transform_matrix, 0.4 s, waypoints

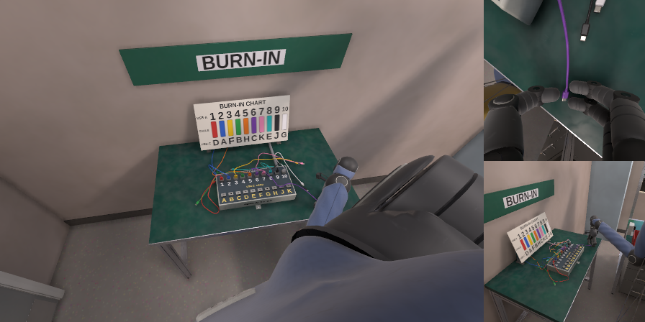R 325 -653 6, 1 20 -98, 17 -97 -20, 14, tips 0 -19 158, 15 17 160, -15 17 160. Base. Head -35 50. Camera 116 -51 952, 52 -36 -77, -57 -82 0
matrix: 0.986 0.169 0.006 0.325 0.164 -0.966 0.200 -0.653 0.039 -0.196 -0.980 0.006; gripper: 0.014; thumb: 0.000 -0.019 0.158; index: 0.015 0.017 0.160; middle: -0.015 0.017 0.160
base: 0.000 0.000 0.000
head: -0.610 0.874

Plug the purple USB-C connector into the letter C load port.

matrix: 0.988 0.152 0.008 0.332 0.147 -0.969 0.201 -0.655 0.039 -0.197 -0.980 0.006; thumb: 0.000 -0.019 0.159; middle: -0.015 0.017 0.161
head: -0.607 0.873
